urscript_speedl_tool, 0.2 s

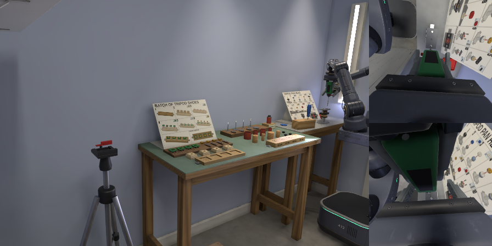R 1284 298 2450, -68 58 -46, -56 0 83, 86. L 1288 244 2444, 0 100 0, -56 0 83, 42. Base. Camera 548, 0 23 97, 100 -2 0

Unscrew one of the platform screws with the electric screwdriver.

speedl(in_tool([0.000, 0.002, -0.002, 0.00, 0.01, 0.00]), a=5) # right
rq_move(130) # right
speedl(in_tool([0.000, 0.002, -0.001, 0.00, 0.00, 0.00]), a=5) # left
rq_move(186) # left
set_base([0.000, 0.000, 0.00])
